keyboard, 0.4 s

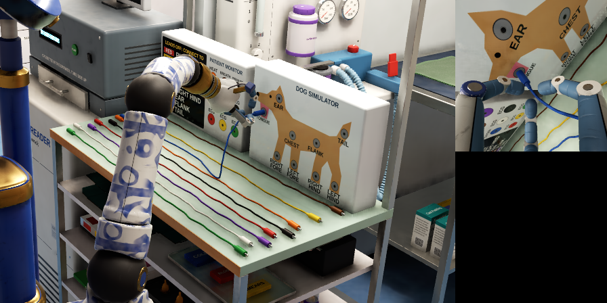R 91 685 1811, 66 58 48, -46 81 -35, 22, tips 0 -19 133, 17 9 133, -16 9 132. Base. Camera 842, 2 40 92, 100 -5 0

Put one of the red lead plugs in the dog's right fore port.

> a14 r3 s51 i1 e12 j3 x1
